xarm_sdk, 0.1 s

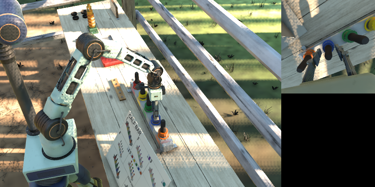R 510 188 129, 0 0 -100, 8 100 0, 58. Base. Camera 272 -948 1268, 11 75 -65, 98 -19 -5
arm.set_servo_cartesian([510.0, 188.2, 128.5, 180.0, 0.0, 175.3])
arm.set_gripper_position(360)
base.move(0.0, 0.0, 0.0)

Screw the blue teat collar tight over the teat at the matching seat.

arm.set_servo_cartesian([508.2, 187.2, 180.6, 180.0, -0.1, 175.2])
arm.set_gripper_position(557)
base.move(0.0, 0.1, 0.0)
